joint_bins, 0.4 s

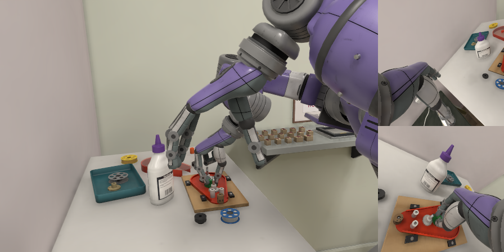R joints 139 27 -103 128 -113 95 -59, 454 -47 933, 0 0 -100, 94 -34 0, 5, tips 15 35 124, 23 54 125, 7 55 125, -10 43 56. L joints -42 105 112 117 91 -89 32, 458 285 1108, 0 0 -100, -98 20 0, 96, tips 15 12 123, 21 -106 124, 4 -106 125, -13 -107 122. Torso joints 348. Base. Camera 491 721 1261, 1 -97 -23, -100 0 -5

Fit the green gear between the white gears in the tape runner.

127 128 128 127 128 127 125 0 128 125 129 129 129 128 128 129 129 128 128 128 128 128 128 128 128 128 128 255 128 128 128 128 128 128 128 128 128 128 128 128 128 128 128 128
